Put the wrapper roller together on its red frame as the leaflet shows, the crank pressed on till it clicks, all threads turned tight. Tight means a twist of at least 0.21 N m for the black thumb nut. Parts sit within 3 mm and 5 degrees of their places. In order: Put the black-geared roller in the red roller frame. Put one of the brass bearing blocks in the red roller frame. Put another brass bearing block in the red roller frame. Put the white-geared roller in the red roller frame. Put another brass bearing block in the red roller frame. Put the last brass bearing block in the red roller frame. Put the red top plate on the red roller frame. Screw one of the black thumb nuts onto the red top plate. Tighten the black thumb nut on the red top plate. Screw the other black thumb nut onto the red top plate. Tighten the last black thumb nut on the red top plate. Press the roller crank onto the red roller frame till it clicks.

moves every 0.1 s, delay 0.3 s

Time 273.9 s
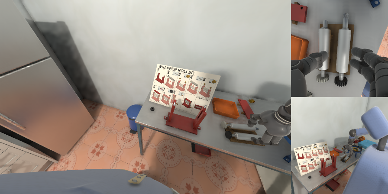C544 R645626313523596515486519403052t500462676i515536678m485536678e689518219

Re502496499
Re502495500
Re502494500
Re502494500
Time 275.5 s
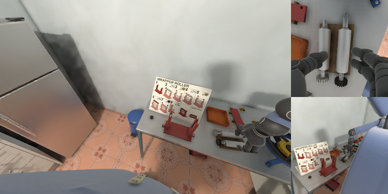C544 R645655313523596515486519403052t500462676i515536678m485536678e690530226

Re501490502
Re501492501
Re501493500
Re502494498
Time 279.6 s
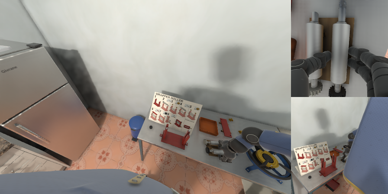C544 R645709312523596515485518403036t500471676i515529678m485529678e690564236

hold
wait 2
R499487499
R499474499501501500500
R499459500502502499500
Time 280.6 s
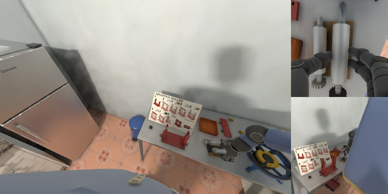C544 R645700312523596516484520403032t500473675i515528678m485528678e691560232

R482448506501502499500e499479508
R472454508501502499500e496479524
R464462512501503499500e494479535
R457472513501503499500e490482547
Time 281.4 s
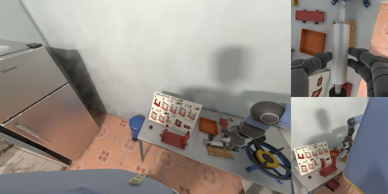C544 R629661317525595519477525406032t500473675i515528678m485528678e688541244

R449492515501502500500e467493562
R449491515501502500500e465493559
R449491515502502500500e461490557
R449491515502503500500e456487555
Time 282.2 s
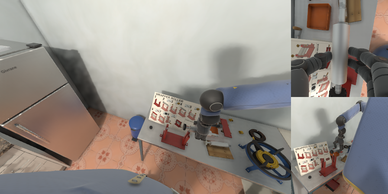C544 R586655331528594522471530409032t500473675i515528678m485528678e658531302

R457515512502502500500e456510535
R472520507e467507523
R487520502501501500500e477499514
R496510500t500530487m500473490e491496505
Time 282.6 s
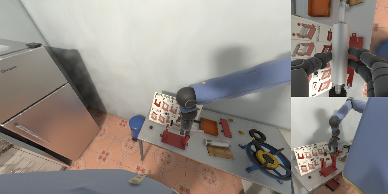C544 R565656338529593523468532411032t500473675i515528678m485528678e634528324

R499500499e503498498
Re507499496
hold
R498497499
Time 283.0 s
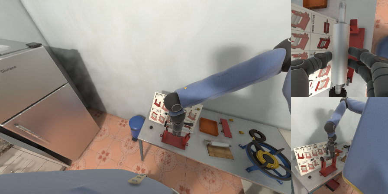C544 R558665340530592524467534412032t500473675i515528678m485528678e622529332

R497500499e499496500
R497502499e492492502
R498502499500501499500e490491503
R498502498500501499500e490491503
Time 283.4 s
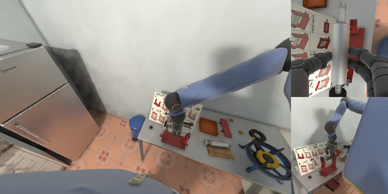C544 R558664340529593524467533412032t500473675i515528678m485528678e622528332

R498502498e488491503
R497501498500500499500e489491503
R498501498e487492503
R498502498499500499500e488493503
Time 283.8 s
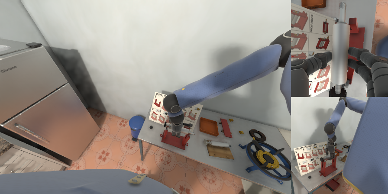C544 R558667339530592524466534412032t500473675i515528678m485528678e615524334

R499502499e495498501
R498502499e499504500
R498502499e503505499
R499502499e502506499
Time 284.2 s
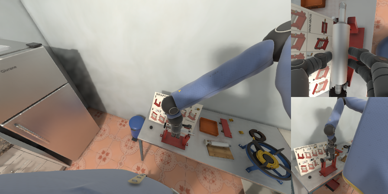C544 R558669339532592524467534412032t500473675i515528678m485528678e610521336

R499503499e501506500
R498502499
R497502499
R498502499
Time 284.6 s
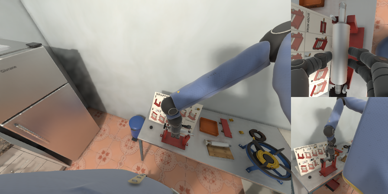C544 R558672339532592523467534412032t500473675i515528678m485528678e609523337

hold
hold
hold
R498497499500500499500
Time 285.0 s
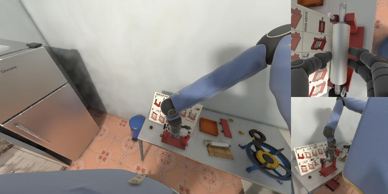C544 R558674339532592523467534412032t500473675i515528678m485528678e609525337

hold
R498500499
R498505499
R498511499
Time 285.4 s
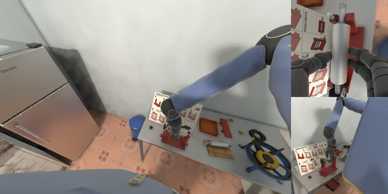C544 R558674339532592523466534412032t500473675i515528678m485528678e609525338

R498515499
R498517499t500529488i500474490
R498517499
R498516499
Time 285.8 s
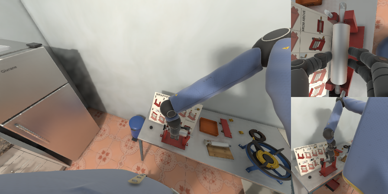C544 R558678339532592523467534412032t500473675i515528678m485528678e608528339

R498516499e502517501
R498513499e501513501
R498507499e502507500
R498502499t500515495i500487496m500486496e501502500
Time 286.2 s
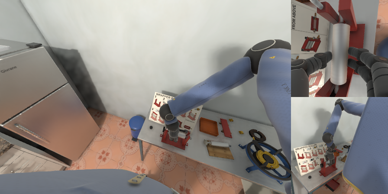C544 R558687339532592523466534412032t500473676i515527678m485528678e608539340

R498500499t500501500i500500501m500499500
Rt500499500i500502500m500501500
Rt500498500i500503500m500503500
Rt500497500i500504500m500504500
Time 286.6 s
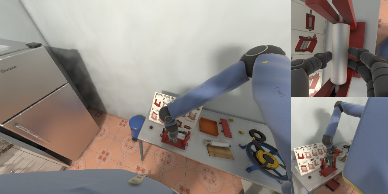C544 R558691339532592523467534412032t500473676i515527677m485528678e607541341

Rt500493500i500507500m500507500
R499499499t500492500
Rt500494500
hold
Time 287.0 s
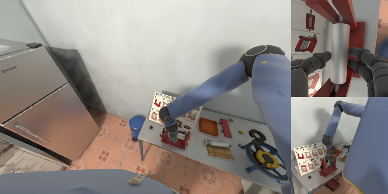C544 R558691339532592523467534412040t500469676i515531678m485532678e607541341

hold
hold
hold
R498493498
R497486495
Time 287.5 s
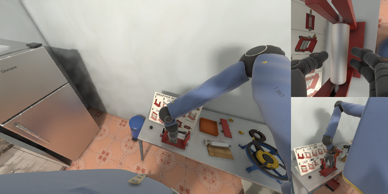C544 R558691339532592523467534412052t500462676i515536678m485537678e607541341

R496477492
R495469491t500504500i500496500m500495499
R497461493e503466493
R499454498t500504500i500495500m500495500e506458489
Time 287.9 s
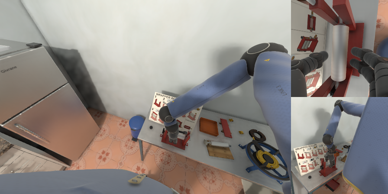C544 R557688338532592523467534412052t500462676i515536678m485537678e607539341

R501449503t500504500i500496500m500496500e512454484
R503448508501501500500t500504500i500496500m500496500e516454480
R507451515505506502500t500501500i500501500m500501500e522458476
R510455523509511504500t500507498i500494499m500494499e527465473
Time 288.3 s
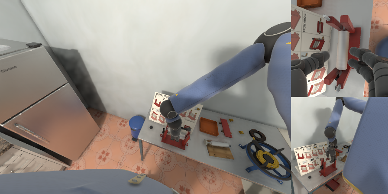C544 R557669336532592524467534412044t500466676i515532678m485532678e607524338

R514464530516518508500t500502500i500498500m500498500e532476473
R517472536521524512500t500508498i500493499m500493499e536488473
R519480541522526514500t500499502i500500501m500500501e538499475
R520488544520526515500t500506499i500495499m500495499e539509477
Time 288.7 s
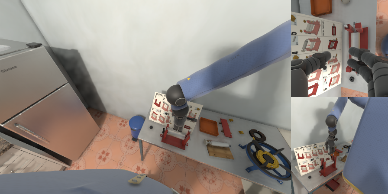C544 R561649345531591529455541421036t500471675i515529677m485529678e615505329

R522492547518526516500t500497502i500502501m500502501e541514477
R522493547515526517500e541517476
R521494547510525518500t500496501e538519476
R521493548506525518500i500502500e535519477
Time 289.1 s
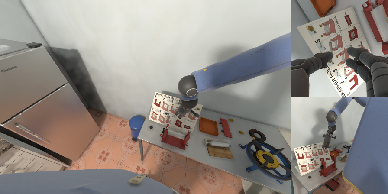C544 R571641366526585546417544465028t500475676i515525677m485525677e634504316

R522492549502526519500m500501500e528518481
R522494549499526519500e520518488
R522494550494527518500e511518497
R522496549490527517500e501519507
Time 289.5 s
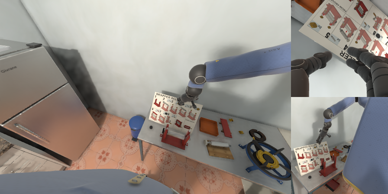C544 R579639385522586546403524500034t500471677i515527678m485527678e644508309

R520503547487527516500e489522519
R518510544485527514500e477519528
R515520536484526511500e468523535
R512526529484524509500
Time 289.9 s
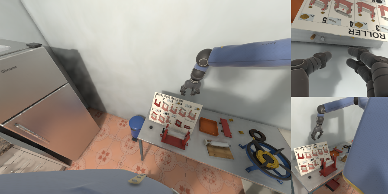C544 R589638406513595528408501539035t500471677i515528678m485528678e647515309

R508536520489516505500
R505545513496507501500
R502550505e490537513
R500551500e493533509
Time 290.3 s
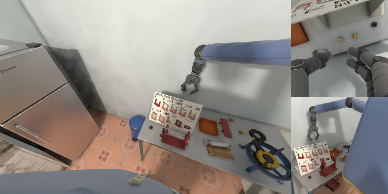C544 R597651421501600499430501571035t500471677i515528678m485528678e632529324

R499552499e493534508
R498553499e492537508
R498552500e491539508
R498552500501500500500e490539505
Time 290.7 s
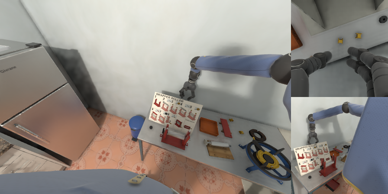C544 R597671423501600498431502572035t500471677i515528678m485528678e629540328

R499544499e491534505
R499531499e491524505
R499516499e494515503
hold
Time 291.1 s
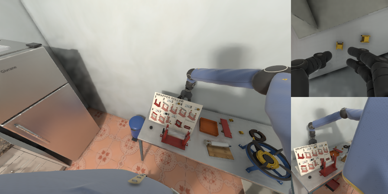C544 R597697423501600498431502572035t500471677i515528678m485528678e625559331

hold
hold
R498504498
R498509498500502500500
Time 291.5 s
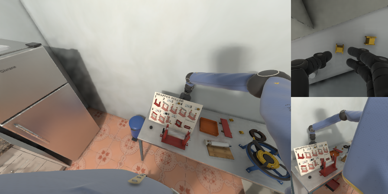C544 R597700423501600499431502572035t500471677i515528678m485528678e624561332

R498513498500503500500
R498514498
R498514498500501500500
R499513499t500502500i500498500m500498500
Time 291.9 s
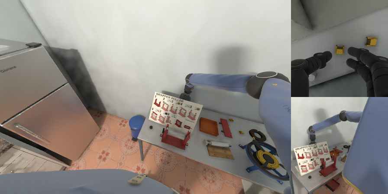C544 R597703423501600499432501574035t500471677i515528678m485528678e624563332

R499511499t500505498i500497499m500496499
R498506499t500502500i500498500m500498500
R498502499t500506498i500496499m500495499
Rt500499501i500500501m500500501
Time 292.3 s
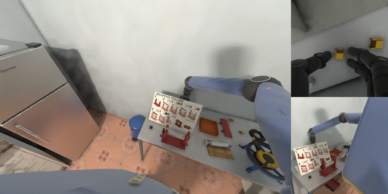C544 R597710422500600498433502575033t500472677i515527678m485527678e623568332

Rt500505499i500497499m500496499
Rt500501501i500498500m500498500
Rt500503501i500496500m500495500
Rt500503501
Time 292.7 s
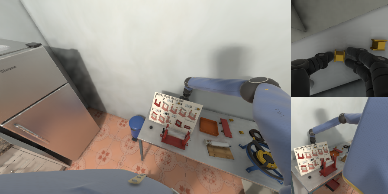C544 R597712422501600499433501574027t500475676i515525678m485524678e622570332

Rt500501500i500497500m500496500
Rt500505498m500496499
Rt500518493i500488496m500487495
Rt500529486i500479492m500479491
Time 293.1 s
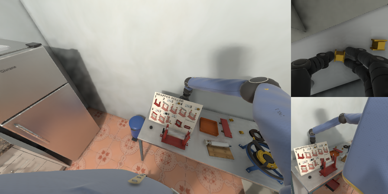C544 R597712422501600499433501574022t500477677i515522678m485521678e622569332

Rt500532484i500476490m500475489
Ri500475489m500474489
hold
Rt500525488i500478491m500478491
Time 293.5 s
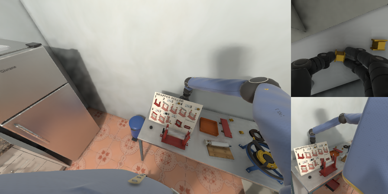C544 R597712422501600499433501574018t500481676i515521678m485520678e622570332

Rt500521491i500482494m500482493
R499496499
R499487499
R499475499
R499460499e505476500
R499449500t500519491i500495498m500476490e506469499
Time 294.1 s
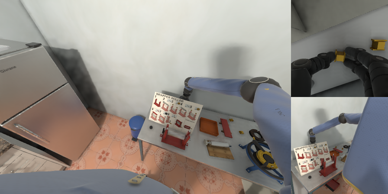C544 R597711422501600499433501574018t500480676i515521678m485520678e622569332

R499443500t500520491i500499500m500474489e506467498
R499444499t500521490i500497499m500472488
R499445499
R499447499t500519492i500498500m500476491e502469497
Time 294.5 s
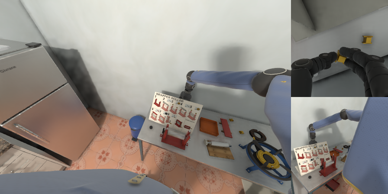C544 R597693422501600499433501574009t500484675i515509674m485522678e627558331

R499444500t500518492i500499500m500477491
R498444499t500517492i500500501
R498444496t500516493i500501500m500479492
R498448493501500499500t500514494i500502501m500480493e504470492
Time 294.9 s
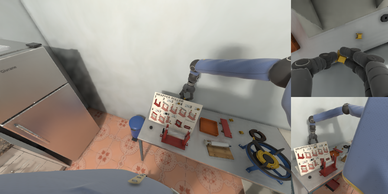C544 R597670422501600499433501574009t500485675i515509674m485522678e631543328

R496453486507497498500t500513495i500503501m500481493e519470480
R495461476512494497500t500512495e535476466
R494473465515493497500i500503502e542482458
R491484457516493496500t500511495i500504501m500482493e541489457
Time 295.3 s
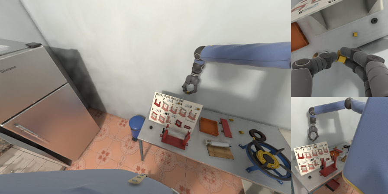C544 R596645419502600504432499573009t500485675i515510675m485523679e637525320

R489496452515492496500t500510496i500504502e537497460
R487506450513491496500i500505502e534505463
R488511449511491496500t500509496m500481493e529509468
R488513449508492496500e524510473
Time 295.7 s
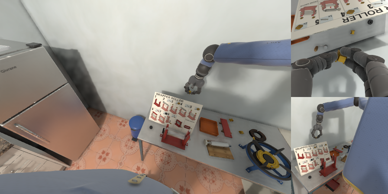C544 R593637403507596528424487563010t500484675i515511675m485523679e654518302

R489514449504492497500m500482494e518508478
R489515449500492497500
R489514450495492498500
R489514450491491499500t500509497i500505502m500481493e509506489
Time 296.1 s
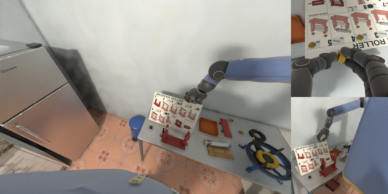C544 R589643380508591541416484551010t500484675i515511675m485523679e664521291

R489514451488491500500e506503492
R490514452485492501500e505503494
R491514455483492502500t500508497i500505502m500483494e504505496
R491515460483492503500t500507497i500506502e502506499
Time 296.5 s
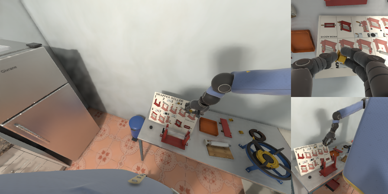C544 R585649361505594535410489542011t500484675i515512676m485523679e667523288

R491517463482493503500t500506497i500507502m500484494
R492519466483494503500t500505498m500485495
R494520475489496502500i500506502
R496519485495499501500t500508497i500502501m500480492
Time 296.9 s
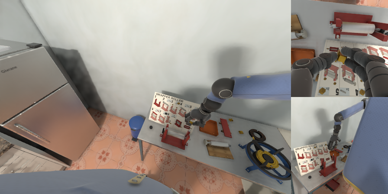C544 R581656342499599513406495532011t500484676i515513676m485523679e668524287

R497512492t500510496i500500501m500479492
Ri500498500
Ri500493497m500481493
hold
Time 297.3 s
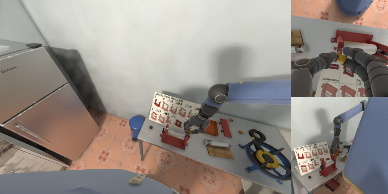C544 R579665332496600499404497528013t500483676i515516677m485521678e668530289

R500500501500500500500t500509496m500483494
R500501500501499498500t500510496i500499499m500482493
R500501500503498497500
R499502501504497496500t500512495m500480492e496498505
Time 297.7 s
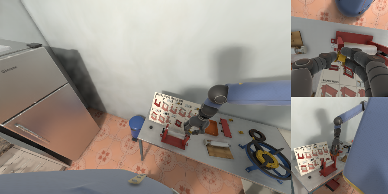C544 R579665332496600499404496528011t500483676i515511675m485521678e668531290

R499501500504497496500t500513495i500498500m500479492
R499500500504497496500t500514494i500497499m500478491
R499500501504497495500
R499500501505498495500i500498499
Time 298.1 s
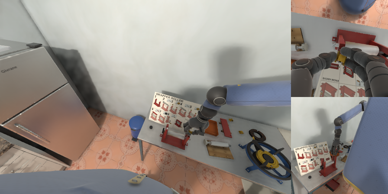C544 R579666331501600504403500524011t500483676i515511675m485521678e666530292

R499500501505498496500t500513495i500499500m500479492
R500501501504497496500
R500501501504497495500
R499501501504497495500
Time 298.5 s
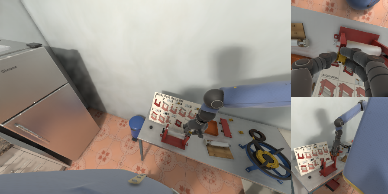C544 R580667331506599511402504520010t500483676i515510675m485521678e664530295

R499501502504498495500t500511496i500501500m500481493
R499498500499501501500
R499497500497502503500
Rm500480492
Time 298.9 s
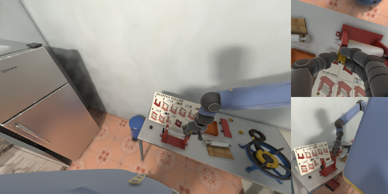C544 R580668331511598516402509516010t500484676i515510675m485521678e661530299

hold
hold
hold
R499498501501500499500
